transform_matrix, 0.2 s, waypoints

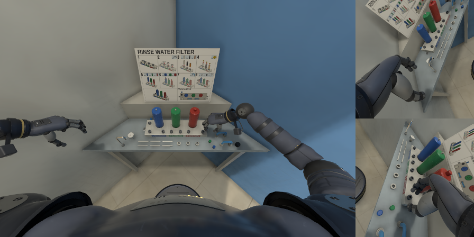R 468 -195 130, 0 0 -100, 29 96 0, 31, tips 15 24 124, 23 70 125, 6 70 125, -10 40 66, -22 39 59. L 346 442 282, 1 0 -100, -79 62 0, 68, tips 15 -5 124, 24 -89 126, 6 -88 125, -10 -40 66, -22 -39 60. Base. Head 0 55. Camera 122 0 738, 57 0 -82, 0 -100 0
right matrix: -0.956 0.295 -0.004 0.468 0.295 0.956 0.002 -0.195 0.005 0.001 -1.000 0.130; gripper: 0.031; thumb: 0.015 0.024 0.124; index: 0.023 0.070 0.125; middle: 0.006 0.070 0.125; ring: -0.010 0.040 0.066; little: -0.022 0.039 0.059
left matrix: -0.618 -0.786 0.006 0.346 -0.786 0.618 0.002 0.442 -0.005 -0.004 -1.000 0.282; gripper: 0.068; thumb: 0.015 -0.005 0.124; index: 0.024 -0.089 0.126; middle: 0.006 -0.088 0.125; ring: -0.010 -0.040 0.066; little: -0.022 -0.039 0.060
base: 0.000 0.000 0.000
head: -0.001 0.960

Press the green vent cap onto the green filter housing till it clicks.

right matrix: -0.978 0.211 -0.005 0.454 0.211 0.978 0.001 -0.207 0.005 0.000 -1.000 0.084; index: 0.023 0.069 0.125; middle: 0.007 0.070 0.125; ring: -0.010 0.040 0.065; little: -0.021 0.039 0.059
left matrix: -0.618 -0.786 0.006 0.347 -0.786 0.618 0.002 0.442 -0.005 -0.003 -1.000 0.282; index: 0.024 -0.088 0.126; middle: 0.006 -0.089 0.125; ring: -0.010 -0.040 0.065; little: -0.021 -0.039 0.059
